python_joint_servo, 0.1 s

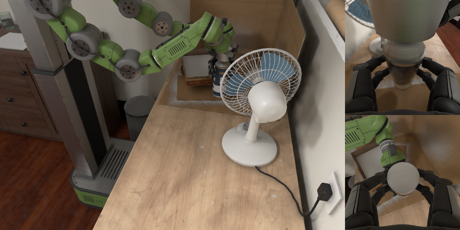R joints -12 29 17 79 79 -116 82, 627 81 262, 22 70 -67, 95 -30 0, 52, tips 19 -32 146, 18 36 146, -18 35 146, -18 -32 146. L joints 12 34 11 45 106 -120 37, 632 86 153, 7 -90 -42, -100 -8 0, 57, tips 18 38 146, 18 -35 146, -18 -36 146, -18 39 146. Torso joints 746. Camera 663 -901 746, -20 73 -65, 97 24 -2
right.servo_j([-0.203, 0.499, 0.291, 1.379, 1.381, -2.028, 1.431])
right.gripper.move(0.052)
right.move_thumb(0.019, -0.032, 0.146)
right.move_index(0.018, 0.036, 0.146)
right.move_middle(-0.018, 0.035, 0.146)
right.move_ring(-0.018, -0.032, 0.146)
left.servo_j([0.213, 0.589, 0.199, 0.777, 1.843, -2.088, 0.647])
left.gripper.move(0.057)
left.move_thumb(0.018, 0.038, 0.146)
left.move_index(0.018, -0.035, 0.146)
left.move_middle(-0.018, -0.036, 0.146)
left.move_ring(-0.018, 0.039, 0.146)
torso.move(0.746)

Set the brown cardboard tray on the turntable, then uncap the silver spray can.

right.servo_j([-0.202, 0.506, 0.310, 1.377, 1.400, -2.057, 1.462])
right.gripper.move(0.037)
right.move_thumb(0.019, -0.006, 0.137)
right.move_index(0.018, -0.006, 0.130)
right.move_middle(-0.018, -0.007, 0.130)
right.move_ring(-0.018, 0.007, 0.129)
left.servo_j([0.214, 0.591, 0.193, 0.772, 1.838, -2.083, 0.634])
left.gripper.move(0.043)
left.move_thumb(0.018, 0.010, 0.138)
left.move_index(0.018, 0.007, 0.130)
left.move_middle(-0.018, 0.006, 0.131)
left.move_ring(-0.018, -0.003, 0.132)
